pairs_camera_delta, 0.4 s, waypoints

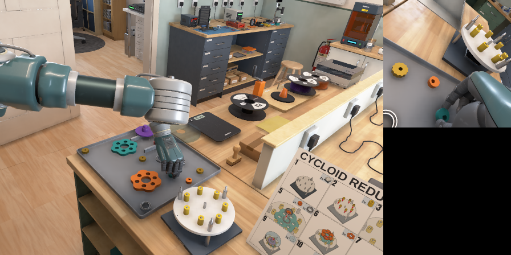R -67 155 973, -11 85 51, 58 47 -66, 8, tips 15 30 124, 16 61 125, 7 44 69, -10 41 61, -21 40 56. Base. Camera 659, 12 -85 -51

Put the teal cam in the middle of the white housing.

position x=+32 y=-24 z=-72 rotation rx=-0.3 ry=+6.2 rz=+3.8 grip=-8 thumb thumb_x=+1 thumb_y=+7 thumb_z=-2 index index_x=+0 index_y=-7 index_z=-2 middle middle_x=+0 middle_y=+0 middle_z=-4 ring ring_x=+0 ring_y=+1 ring_z=-3 little little_x=+0 little_y=+1 little_z=-3 | base forward=+0 left=+0 turn_left=+0.0
